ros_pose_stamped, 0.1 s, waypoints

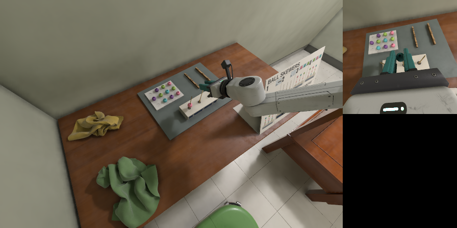R 797 -189 184, 79 6 -62, 8 -100 0, 23. Base. Head -30 60. Camera 500 161 667, 43 -25 -87, -50 -87 0
pose: {position: {x: 0.7968, y: -0.1888, z: 0.1844}, orientation: {x: -0.898, y: -0.034, z: -0.438, w: 0.017}}
gripper: {position: 0.0226}
base: {forward: 0.0000, left: 0.0000, turn_left: 0.000}
head: {pan: -0.525, tilt: 1.047}

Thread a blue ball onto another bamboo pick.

pose: {position: {x: 0.7985, y: -0.1898, z: 0.1784}, orientation: {x: -0.898, y: -0.034, z: -0.438, w: 0.016}}
gripper: {position: 0.0208}
base: {forward: -0.0001, left: 0.0004, turn_left: 0.000}
head: {pan: -0.529, tilt: 1.039}
